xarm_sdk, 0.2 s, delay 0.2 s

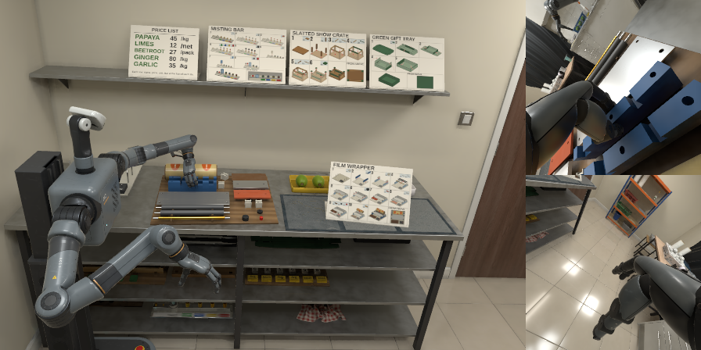R 490 -303 187, 0 0 -100, 100 -1 0, 96, tips 17 -13 122, 29 106 123, 6 107 125, -18 107 121. L 352 680 57, 24 2 -97, -6 100 0, 18, tips 16 -29 124, 25 -63 125, 6 -63 124, -14 -63 121. Base. Camera 604 -1411 1131, 6 90 -43, 100 -4 6
right.set_servo_cartesian([489.7, -302.7, 187.3, -179.9, 0.3, 89.5])
right.set_gripper_position(850)
right.move_thumb(16.8, -12.7, 121.9)
right.move_index(29.1, 106.0, 123.5)
right.move_middle(5.6, 107.0, 124.6)
right.move_ring(-18.0, 106.8, 121.1)
left.set_servo_cartesian([351.8, 680.4, 57.3, 179.9, 14.1, -176.7])
left.set_gripper_position(158)
left.move_thumb(16.3, -28.6, 123.8)
left.move_index(24.9, -62.6, 125.4)
left.move_middle(5.6, -63.3, 124.2)
left.move_ring(-14.0, -63.1, 121.2)
base.move(0.0, 0.0, 0.0)

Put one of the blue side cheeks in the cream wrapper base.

right.set_servo_cartesian([489.7, -303.0, 187.2, -179.9, 0.3, 89.5])
left.set_servo_cartesian([352.0, 680.7, 85.1, 179.9, 14.2, -176.7])
left.set_gripper_position(29)
left.move_thumb(20.7, -64.0, 109.1)
left.move_index(22.9, -41.1, 116.9)
left.move_middle(5.6, -54.5, 120.4)
left.move_ring(-14.0, -57.7, 119.4)
